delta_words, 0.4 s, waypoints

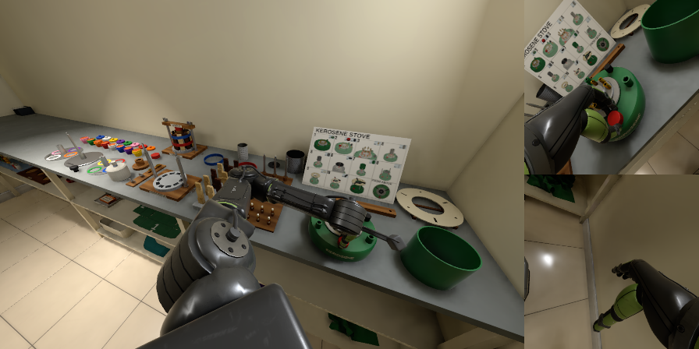R 317 926 -304, -1 97 -22, 88 12 46, 96, tips 15 -12 123, 21 106 124, 4 106 125, -13 107 122, -28 104 102. L 262 492 336, 0 100 0, -60 0 -80, 24, tips 16 -27 124, 24 -66 126, 5 -66 125, -10 -40 60, -21 -40 54. Base. Head 66 35. Camera 1437, 0 57 82, 100 0 0

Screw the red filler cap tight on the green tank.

R right 0t500500500i500500500r500500500 L left 3 down 1 away 1 cw 45 close 15t501476492i498513496m500513495r500499498l500499498 B500500500
